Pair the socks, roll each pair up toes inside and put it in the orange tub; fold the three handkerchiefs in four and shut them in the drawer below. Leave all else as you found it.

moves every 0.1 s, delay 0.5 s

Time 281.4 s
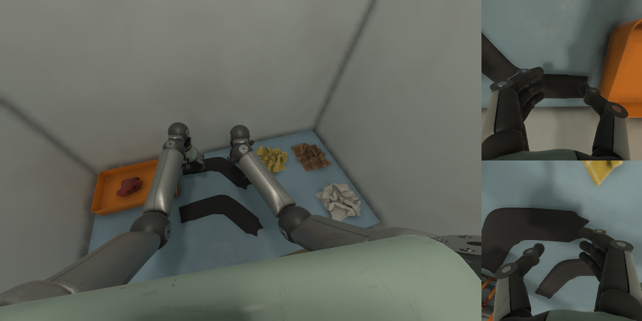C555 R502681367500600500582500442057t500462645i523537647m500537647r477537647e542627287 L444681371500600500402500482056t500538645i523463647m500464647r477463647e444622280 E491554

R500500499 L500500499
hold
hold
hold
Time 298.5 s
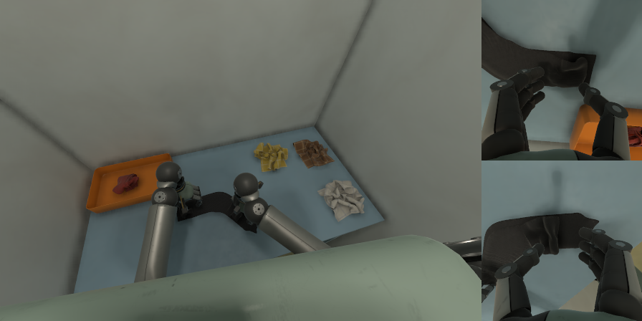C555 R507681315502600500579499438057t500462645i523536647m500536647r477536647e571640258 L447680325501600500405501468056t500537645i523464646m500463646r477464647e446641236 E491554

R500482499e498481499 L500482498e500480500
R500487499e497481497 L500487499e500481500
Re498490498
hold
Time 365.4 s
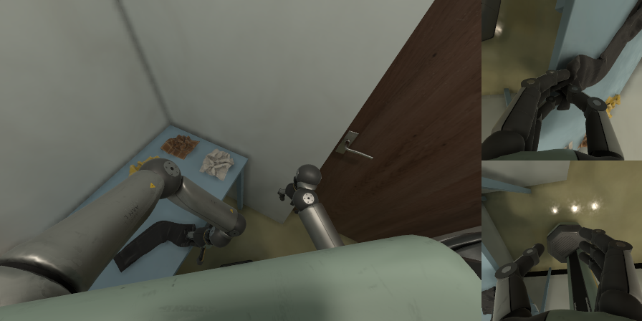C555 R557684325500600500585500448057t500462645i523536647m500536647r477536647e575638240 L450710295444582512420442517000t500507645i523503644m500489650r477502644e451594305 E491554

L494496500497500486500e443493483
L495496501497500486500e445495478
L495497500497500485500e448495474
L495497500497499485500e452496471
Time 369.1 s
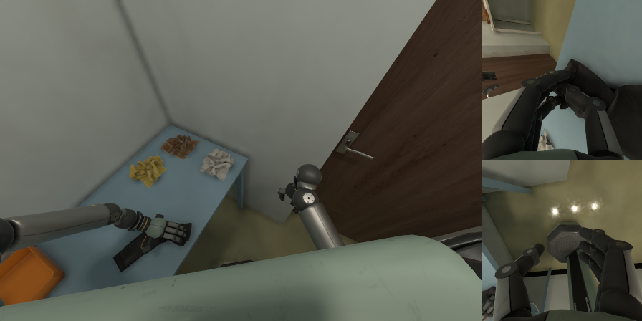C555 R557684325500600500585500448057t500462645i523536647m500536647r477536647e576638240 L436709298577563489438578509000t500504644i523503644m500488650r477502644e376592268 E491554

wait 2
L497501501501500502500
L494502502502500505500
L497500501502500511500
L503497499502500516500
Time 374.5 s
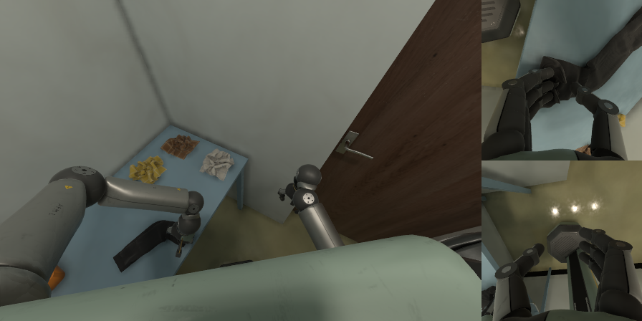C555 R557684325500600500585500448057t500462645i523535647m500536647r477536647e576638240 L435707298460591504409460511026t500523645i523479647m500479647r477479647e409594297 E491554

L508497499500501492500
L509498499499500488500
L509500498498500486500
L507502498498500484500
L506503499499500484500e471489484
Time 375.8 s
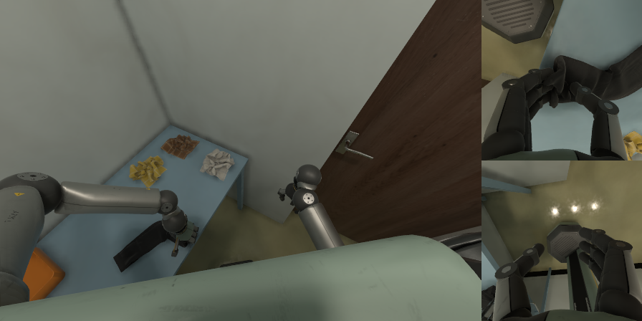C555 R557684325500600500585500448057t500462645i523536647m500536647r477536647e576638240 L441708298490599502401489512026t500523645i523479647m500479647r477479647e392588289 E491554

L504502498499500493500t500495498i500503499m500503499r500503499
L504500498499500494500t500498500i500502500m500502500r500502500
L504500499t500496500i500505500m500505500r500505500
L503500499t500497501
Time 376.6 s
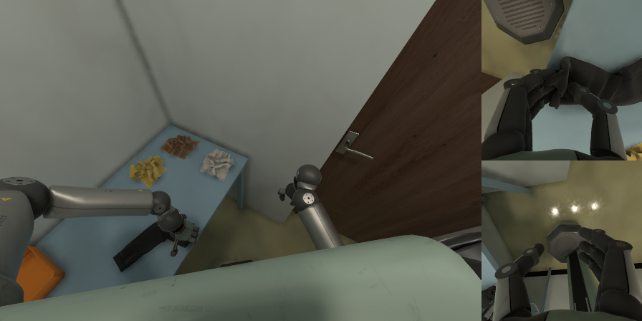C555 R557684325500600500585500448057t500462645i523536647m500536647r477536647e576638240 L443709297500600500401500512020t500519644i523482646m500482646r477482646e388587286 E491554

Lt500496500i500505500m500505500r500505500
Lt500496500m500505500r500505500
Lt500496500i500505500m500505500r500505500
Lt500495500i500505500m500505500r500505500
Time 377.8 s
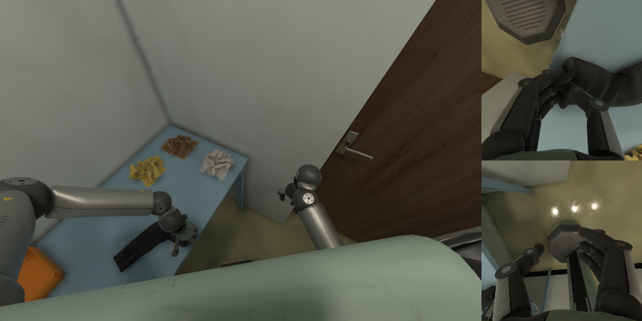C555 R557684325500600500585500448057t500462645i523536647m500536647r477536647e576638240 L444709297500600500401500512001t500511646i523496647m500493649r477497647e388588286 E491554

L497494499499500491500t500488495m500511496
L496494500499500488500
L494494500498500486500
L494495501498500485500
L494497501498500484500
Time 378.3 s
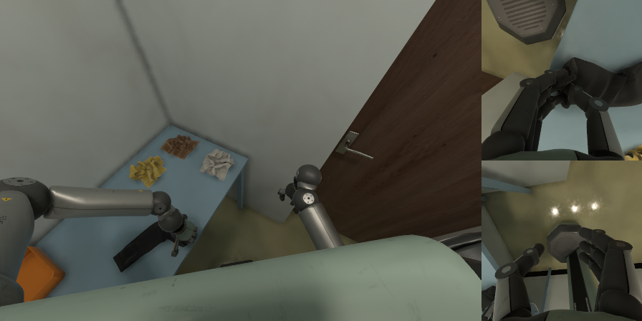C555 R557684325500600500585500448057t500462645i523536647m500536647r477536647e576638240 L444709297502600500401502512000t500510646i523501645m500492648r477501645e387587285 E491554

L493498500498500484500
L492499500498500484500
L492500500499500485500
L491500501499500485500
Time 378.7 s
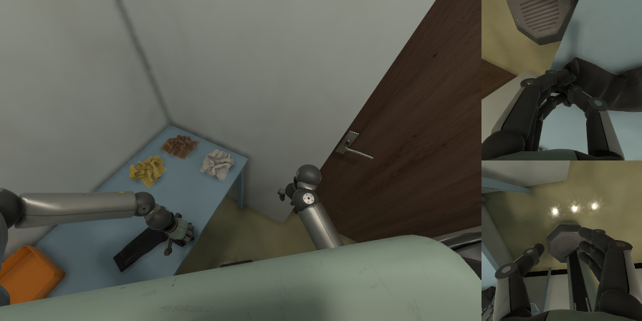C555 R557684325500600500585500448057t500462645i523536647m500536647r477536647e576638240 L442707297518598497402519512000t500509646i523502645m500491649r477503645e379584278 E491554

L491500500498500484500e498503495
L490500501498500485500
L490501501498500486500
L491502500499499488500
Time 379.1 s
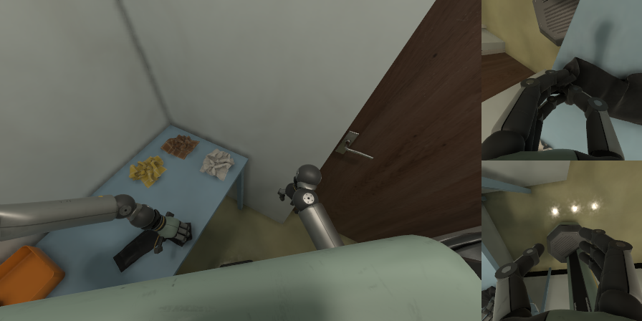C555 R557684325500600500585500448057t500462645i523536647m500536647r477536647e576638240 L440706298541591494410542511000t500509646i523502645m500491649r477503645e373583270 E491554

L491505500499499489500
L491507500499500490500
L492507500499500492500
L494505501499500494500
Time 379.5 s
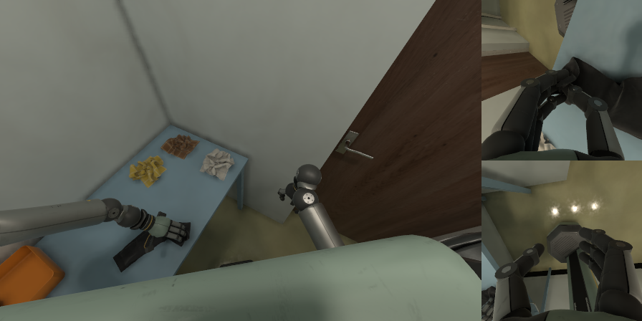C555 R557684325500600500585500448057t500462645i523536647m500536647r477536647e576638240 L436706298561579492422562510000t500508645i523502645m500490649r477503645e372584267 E491554

L496503500499500496500
hold
L500500499
hold
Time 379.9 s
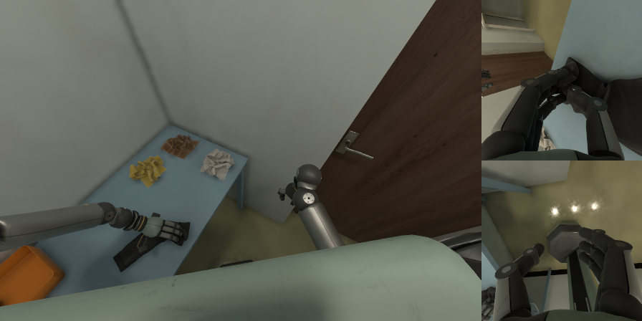C555 R557684325500600500585500448057t500462645i523536647m500536647r477536647e576638240 L432708299574567491434574508000t500508645i523502645m500490649r477503645e374589267 E491554

hold
hold
hold
L502499500
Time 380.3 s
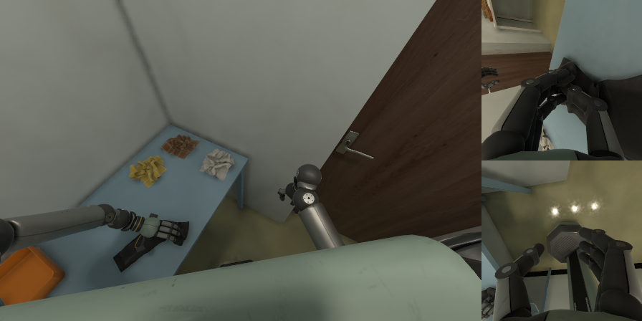C555 R557684325500600500585500448057t500462645i523536647m500536647r477536647e576638240 L429709299578562490439579507000t500508645i523502645m500490649r477503645e376592267 E491554

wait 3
L497500500
L493500501500500501500
L492501502501500502500
L494501503501500504500
L499499501501500509500
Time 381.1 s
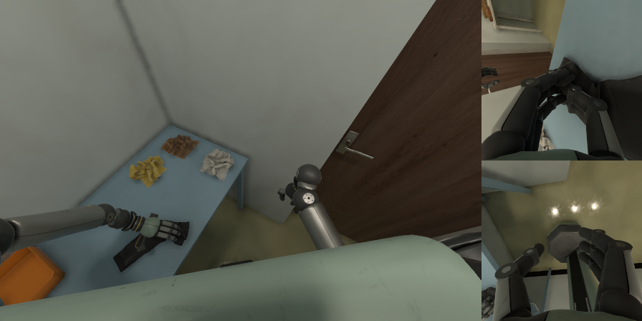C555 R557684325500600500585500448057t500462645i523536647m500536647r477536647e576638240 L430709299578562490439579507000t500508645i523502645m500490649r477503645e376592267 E491554

L504497499502500515500
L503496499502500518500t500494497i500497501m500509496r500497501
L501496499502500519500t500496498i500495501m500507496r500495501
L500497499502500518500t500502499i500490502m500502497r500489501
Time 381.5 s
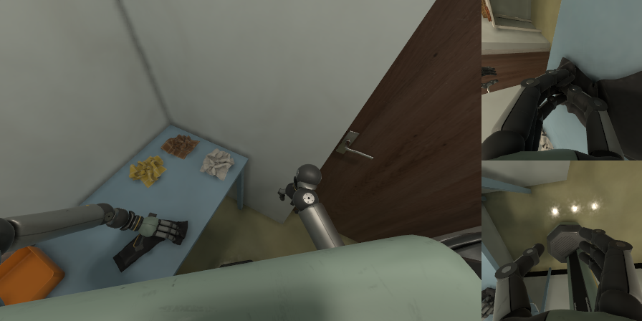C555 R557684325500600500585500448057t500462645i523536647m500536647r477536647e576638240 L427710300577563491438578508000t500508645i523502645m500490649r477503645e376592268 E491554

L500498500502500516500t500499499i500495501m500505497r500493501e499489506
L499499500502501516500t500503500i500494501m500502497r500490501
L499499500502501516500t500502500m500503498
L498499499502500514500t500505500i500494501m500499498r500490501
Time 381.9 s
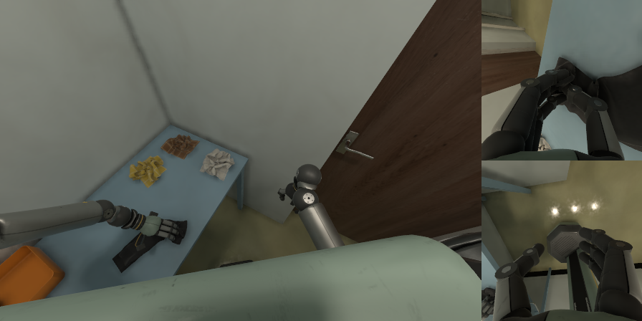C555 R557684325500600500585500448057t500462645i523536647m500536647r477536647e576638240 L427709300564577492424564509000t500508645i523501645m500490649r477502645e373586267 E491554

L498499499502500512500t500503499i500498500m500501498r500494500
L497499500502500511500t500506499i500495500m500497498r500492500
L497500500501500510500t500502500i500498500m500498499r500496500
L501501499501500513500t500504500i500494500m500494500
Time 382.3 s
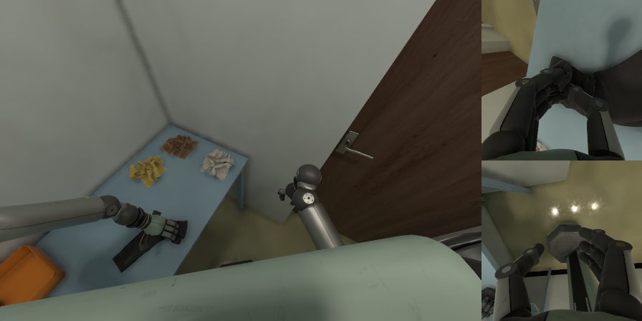C555 R557684325500600500585500448057t500462645i523536647m500536647r477536647e576638240 L426709301542591495410542511002t500509645i523494646m500490648r477494646e372581269 E491554

L505501499502500517500i500496500m500496501r500500501
L507499498502500518500t500506500i500493500m500493501r500497500e521506526
L507497498502500518500t500503500i500497500m500497501r500499500
L507496498502500519500t500505500i500495500m500494501r500496500
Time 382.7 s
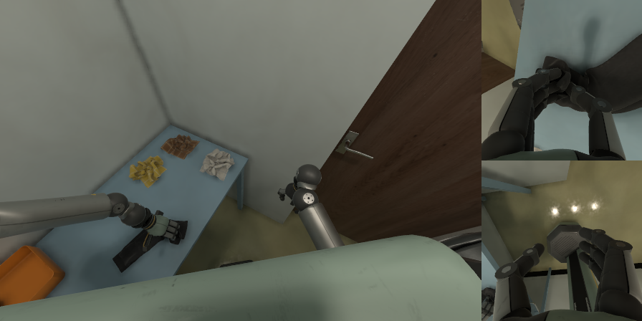C555 R557684325500600500585500448057t500462645i523536647m500536647r477536647e576638240 L424709301524597497404524512006t500514645i523490647m500490645r477486646e372580271 E491554

L508496499503500517500t500506500i500495500m500493501r500493500
L506497499502500511500i500495500m500492501r500493500
L502499499m500493501r500494500
Lm500497500r500496500
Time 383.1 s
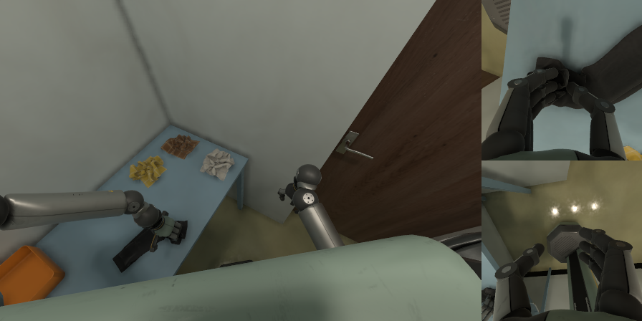C555 R557684325500600500585500448057t500462645i523536647m500536647r477536647e576638240 L425710301501600500401501512015t500517645i523484647m500485645r477483647e378582279 E491554

Lm500499500
hold
Lm500501500r500499500
Lr500501500
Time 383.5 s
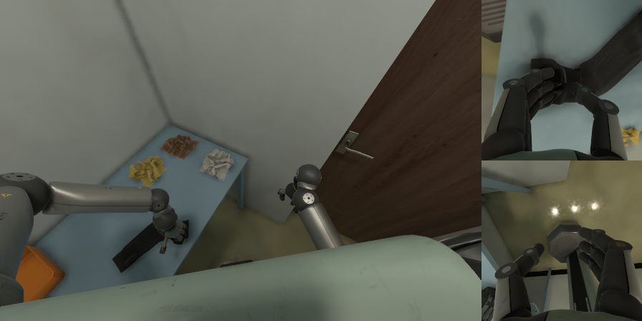C555 R557684325500600500585500448057t500462645i523536647m500536647r477536647e576638240 L426708300479598503403478512027t500523645i523479647m500478646r477478647e388586288 E491554

hold
Lt500499500i500502500m500501500r500499500
L502499500500499501500t500497500i500503500m500504500r500503500
L504498502500498503500t500499500i500501500m500501500r500501500
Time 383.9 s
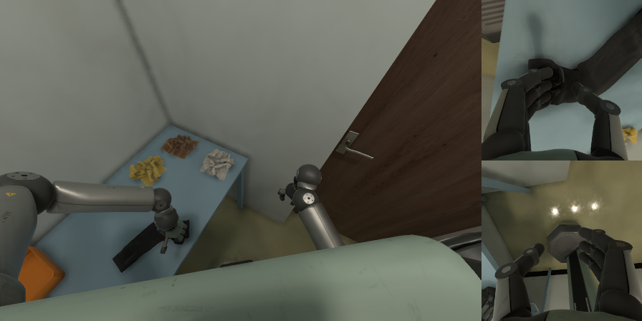C555 R557684325500600500585500448057t500462645i523536647m500536647r477536647e576638240 L427708300478597503403478512031t500525645i523477647m500476647r477475646e389586289 E491554

L507498502500496506500t500496499i500502499m500502499r500502500
L510498502501495507500t500498500i500502500m500502500
L512498501501495505500t500496500i500505500m500504500r500504500
L512499500500494503500t500495501i500505501m500505501r500505501
L510500497500494499500t500493500i500505500r500508500
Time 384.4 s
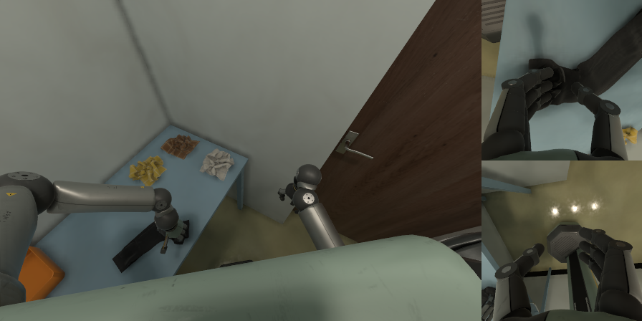C555 R557684325500600500585500448057t500462645i523536647m500536647r477536647e576638240 L427708301477597503403477511029t500524645i523478647m500477647r477476646e390586289 E491554

L508501497500495495500t500496500i500505500m500504500r500506500
L503502497500496491500t500495500i500505500m500505500r500505500
L501501498501497487500t500496500i500504500m500505500r500504500
L500501498501498484500t500498500i500501500m500501500r500501500
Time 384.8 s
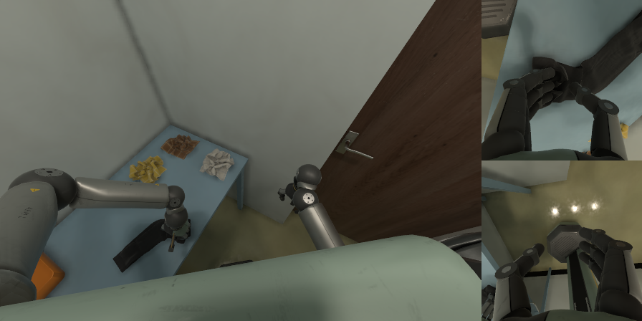C555 R557684325500600500585500448057t500462645i523536647m500536647r477536647e576638240 L430708302470595502405470506024t500522644i523480646m500480646r477478646e397590293 E491554

L499501499501498484500t500495498i500503499m500503499r500502499
L500500499501498484500t500494498i500504499m500503499r500502499e473489478
L500500499501498484500t500496499i500503499m500502499
L500500500501499484500t500499500i500501500r500500501
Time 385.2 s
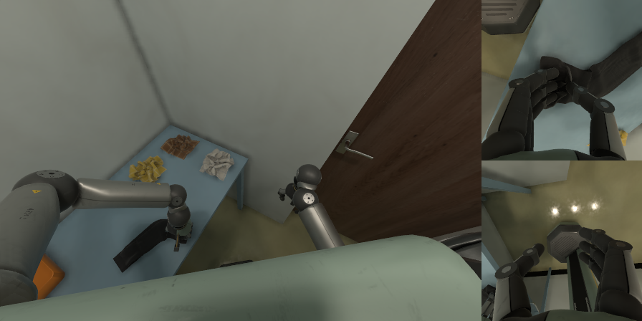C555 R557684325500600500585500448057t500462645i523536647m500536647r477536647e576638240 L434708301476597499403476497012t500516645i523487647m500486647r477486646e396590291 E491554

L500500499501500484500m500499500r500500501
L502498500501500485500t500504501i500497501m500497501r500498501
L504498499501500487500t500503501m500498501
L507499499501500495500t500507501i500493500m500494501r500495500
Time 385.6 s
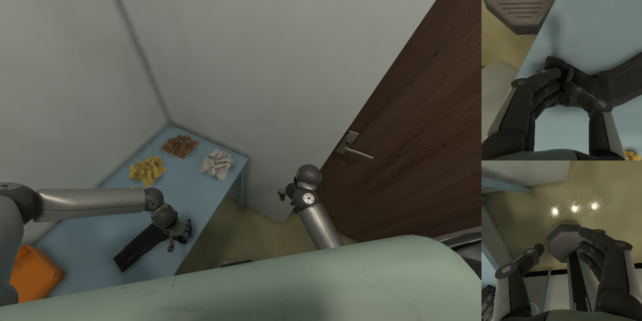C555 R557684325500600500585500448057t500462645i523536647m500536647r477536647e576638240 L434709301499600500400499494004t500511644i523490646m500489646r477489646e383586282 E491554

L509499500500500504500t500510501i500491500m500492500r500492500
L510500500499500511500t500512501i500488500m500489500r500489500
L508501500499500515500t500502500i500499500m500499500r500499500
L507502500499500516500t500502500i500499500m500499500r500499500
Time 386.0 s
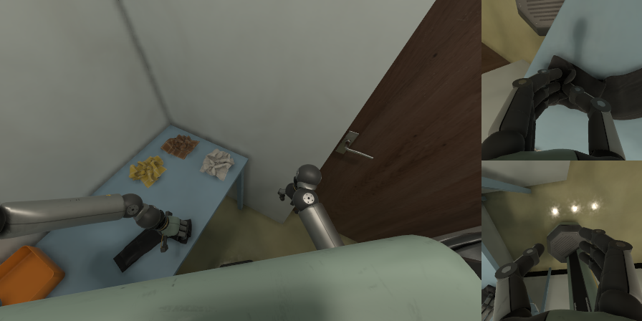C555 R557684325500600500585500448057t500462645i523536647m500536647r477536647e576638240 L435709301522597501403522493003t500510644i523491646m500490646r477489646e375584272 E491554

L505502499499500516500t500503500i500497500m500497500r500497500
L503503499499500515500t500507500i500492500m500492500r500492500e528507526
L502503499499500513500t500510500i500489500m500489500r500490500
L502502499499500510500t500509500r500492500
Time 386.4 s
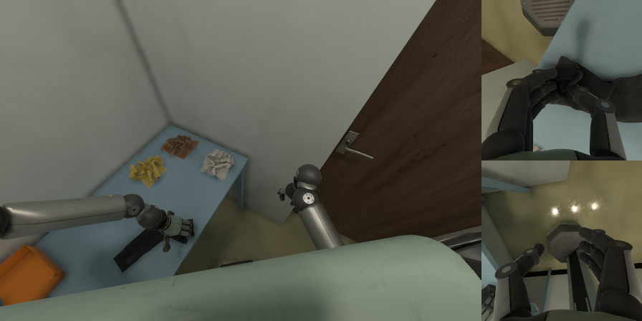C555 R557684325500600500585500448057t500462645i523536647m500536647r477536647e576638240 L438709301520598501402520493019t500519645i523482647m500482646r477482646e377585274 E491554

L502501499500500507500
Lr500496500
L500500499500500501500
Lr500496501
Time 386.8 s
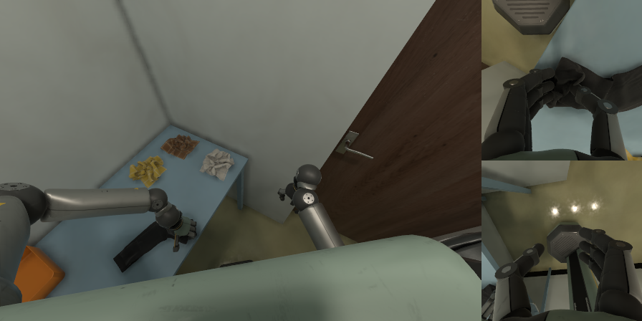C555 R557684325500600500585500448057t500462645i523536647m500536647r477536647e576638240 L440711301497600500400497493027t500523645i523478647m500478646r477478646e387589285 E491554

R500499499
Li500499500m500499500r500496501
L500500499500500497500r500495501
L500499499500500494500
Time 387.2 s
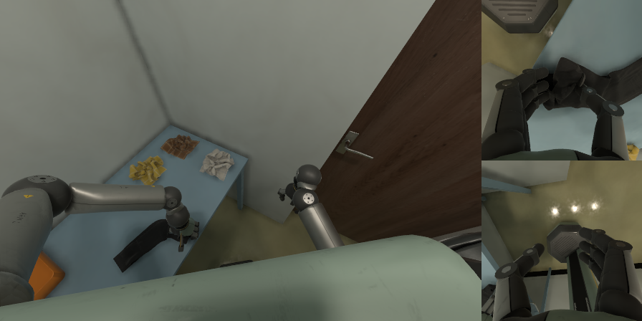C555 R557684325500600500585500448057t500462645i523536647m500536647r477536647e576638240 L440711301486599499401486493043t500531645i523470647m500471646r477472646e394591289 E491554

L499498499500500490500
L499496499501500488500t500501500i500499500m500499500r500496501
L500494499501500486500t500505500i500496500m500495500r500495500
L504494500501500486500t500502500i500499500m500499500r500501500
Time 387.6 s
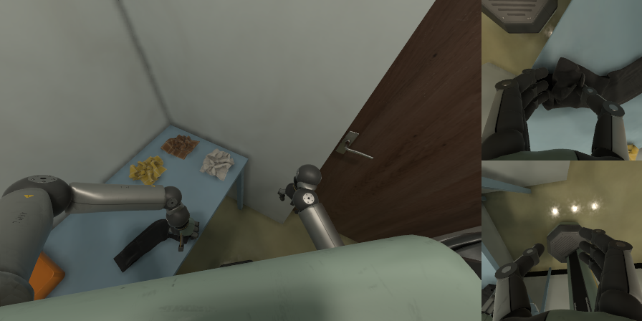C555 R557684325500600500585500448057t500462645i523536647m500536647r477536647e576638240 L440711301486599499401486493044t500532645i523470647m500470646r477471646e394591290 E491554

L506496500501500490500t500504500i500496500m500496500r500499499
L508497500t500506500i500494500m500494500r500496500
L507499500t500510500i500490500m500490500r500492500
L506499500500500501500t500512500i500489500m500489500r500489500
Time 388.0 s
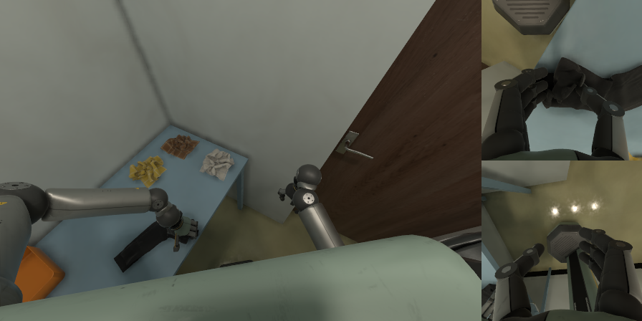C555 R557684325500600500585500448057t500462645i523536647m500536647r477536647e576638240 L440710301502600500400502493045t500532645i523469647m500469646r477466647e386589284 E491554

Lt500511500i500490500m500490500r500491500
hold
Lr500497500
hold
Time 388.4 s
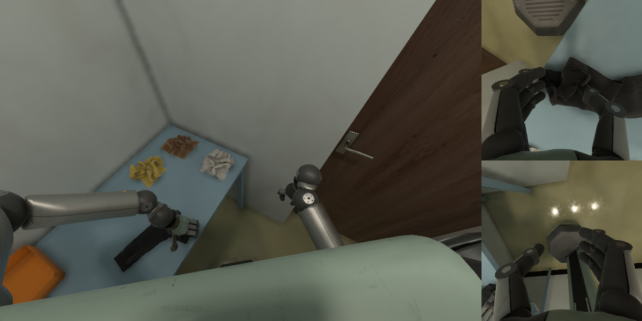C555 R557684325500600500585500448057t500462645i523536647m500536647r477536647e576638240 L443709302514599501401514493055t500537645i523464647m500464646r477464647e381587279 E491554

hold
hold
L504502499500500506500t500503500i500497500m500497500r500497500
L506504499500500512500t500504500i500496500m500496500r500495500e525507523
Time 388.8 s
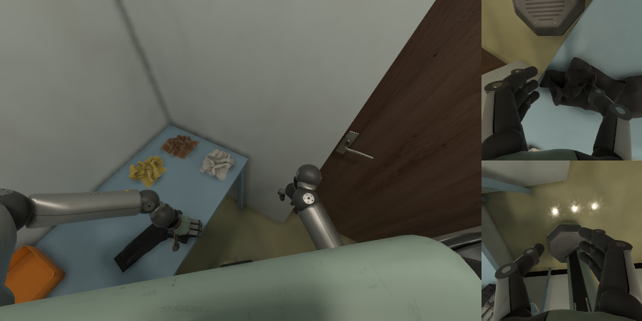C555 R557684325500600500585500448057t500462645i523536647m500536647r477536647e576638240 L444709301513599500401513493076t500548645i523454647m500453647r477454647e382587279 E491554

L506505500499501514500
L504505501499500514500
L502503499500500509500
hold
hold
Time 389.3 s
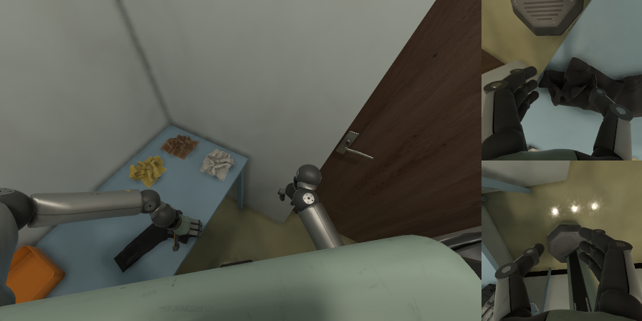C555 R557684325500600500585500448057t500462645i523536647m500536647r477536647e576638240 L444709302510600501401510493079t500549645i523453647m500452647r477453647e384588281 E491554

hold
hold
hold
hold
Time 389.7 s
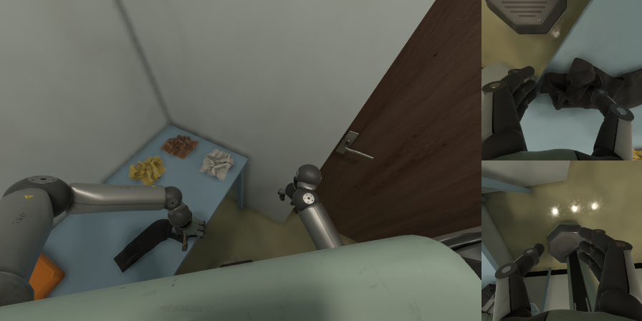C555 R557684325500600500585500448057t500462645i523536647m500536647r477536647e575638239 L445711302492600500401492493085t500552645i523449647m500449647r477449647e394592289 E491554

L499500499500499501500t500498500i500502500m500502500r500503500
L498500499t500495500i500501500r500501500
L497500499499500501500t500491500i500503500m500504500r500502500
L497499499t500497500r500502500
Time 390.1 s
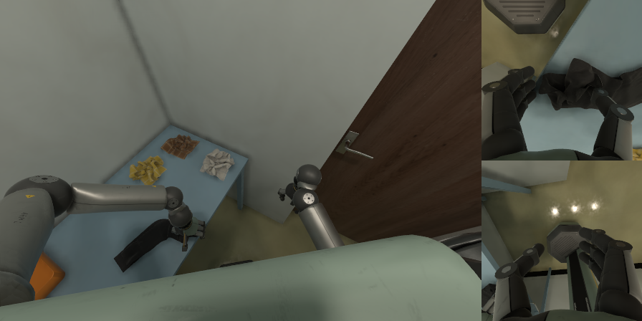C555 R557684325500600500585500448057t500462645i523536647m500536647r477536647e576638240 L445711302492600500401492494085t500552645i523449647m500449647r477449647e395592290 E491554

L497499499500500501500t500498500i500505500m500505500r500504500
L497500498i500505500m500505500r500506500
L497500498500500501500t500499500i500505500m500505500
L497499499t500497500i500505500m500505500r500506500
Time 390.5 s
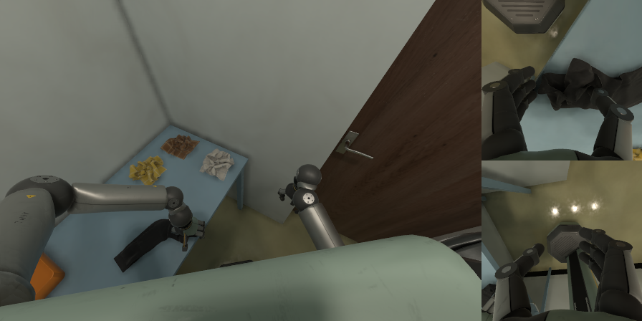C555 R557684325500600500585500448057t500462645i523536647m500536647r477536647e576638240 L444712302491600500401491493083t500551645i523450647m500450646r477450647e395592290 E491554

L496499499500500501500t500494500i500505500m500505500
L497500499500500502500t500491500i500505500m500505500r500506500
L497500499t500491500i500505500m500505500r500505500
L497500499500500502500t500495500i500505500m500505500r500506500
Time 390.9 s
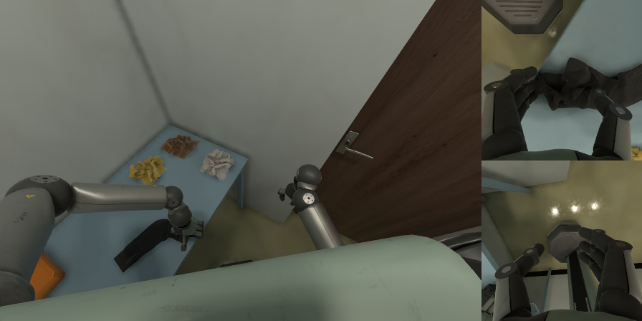C555 R557684325500600500585500448057t500462645i523536647m500536647r477536647e576638240 L443711302490599499401490493075t500547645i523453647m500454646r477452647e395592290 E491554

L497500499500500502500t500495500i500505500m500505500r500505500
L498499499500500503500t500495500i500506500m500505500r500506500
L498499499500500505500t500495500i500505500m500505500r500508500
L499500499499500506500t500494500i500506500m500506500r500506500
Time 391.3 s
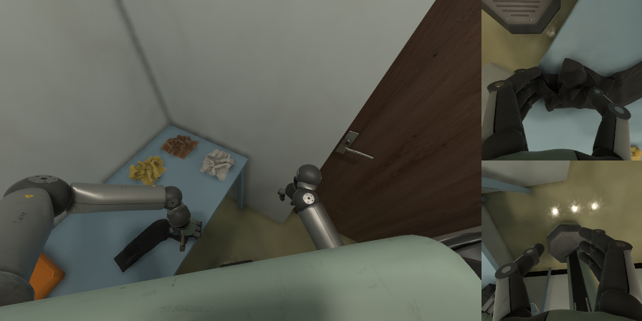C555 R557684325500600500585500448057t500462645i523536647m500536647r477536647e576638240 L442711301488599499401488493064t500543645i523460647m500460646r477458647e395592290 E491554

L500500499499500506500t500495500i500505500m500508500r500507500
L500500499499500507500t500493500i500506500m500506500r500506500
L499500499499500509500t500491500i500508500m500507500r500508500
L499500499499500511500t500493500i500510500m500506500r500510500
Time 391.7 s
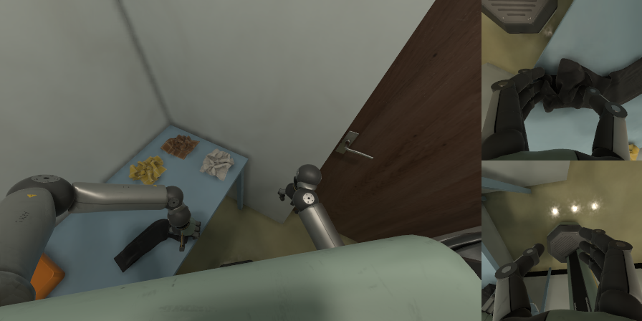C555 R557684325500600500585500448057t500462645i523536647m500536647r477536647e576638240 L440711301485599499401485493053t500536645i523465647m500466647r477464647e395592290 E491554

L500501498499500513500t500492499i500511500m500508500r500511500
L501501498499500515500t500494500i500505500r500511500e546509515
L502501498499500516500t500494500i500506500m500504500r500504500e552506516
L502501499499500515500t500495500i500505500m500504500r500504500e551505512
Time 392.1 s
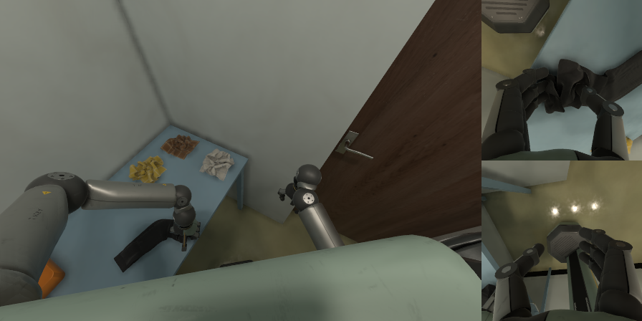C555 R557684325500600500585500448057t500462645i523536647m500536647r477536647e576638240 L440711301476597498403476493040t500530645i523471647m500473647r477471646e401594293 E491554

L501501499499500515500t500494500i500505500m500504500r500504500e550506507
L500501499499500513500t500494500i500504500m500503501e545507503
L500500499500500508500t500495500m500503501
Lt500496498i500502499m500501500
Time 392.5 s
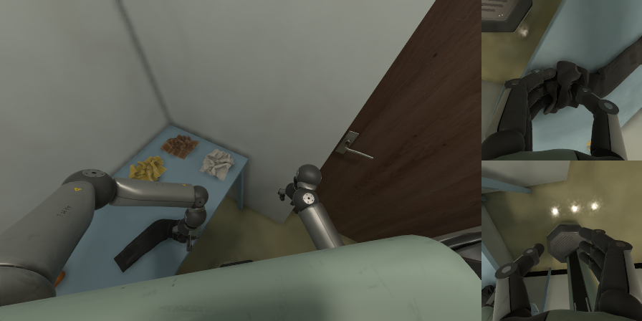C555 R557684325500600500585500448057t500462645i523536647m500536647r477536647e576638240 L440711301459591496409458494023t500522645i523482647m500481646r477483646e416597299 E491554

L499500499t500492497i500505499m500503499r500504499
Lt500488495i500507498m500506498r500506498
hold
hold
